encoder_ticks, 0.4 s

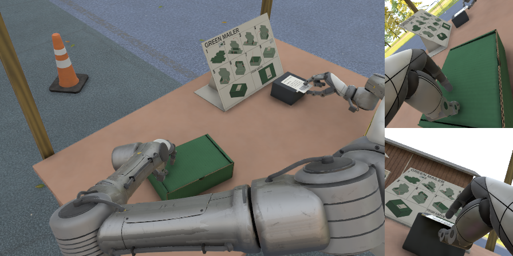R joints 8 40 30 41 134 -67 -101, 559 -625 79, 78 34 -52, 55 2 84, 11, tips 16 32 134, 17 71 135, 7 47 80, -11 43 71. L joints 54 51 -79 98 92 -21 -30, 614 104 98, 7 -22 -97, -30 93 -23, 11, tips 15 -31 134, 17 -70 136, 7 -47 81, -11 -43 72. Torso joints 841. Base. Camera 24 559 938, 54 -51 -67, -69 -73 0
2140,2504,2385,2516,3573,1285,903,11,16,32,134,17,71,135,7,47,80,-11,43,71,2661,2624,1145,3162,3089,1813,1708,11,15,-31,134,17,-70,136,7,-47,81,-11,-43,72,841,0,0,2048

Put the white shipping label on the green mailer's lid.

2138,2504,2383,2521,3572,1289,906,4,16,37,134,17,66,135,7,47,80,-11,43,72,2650,2617,1150,3151,3107,1816,1680,20,14,-22,135,16,-71,136,6,-47,81,-11,-43,72,840,0,0,2048
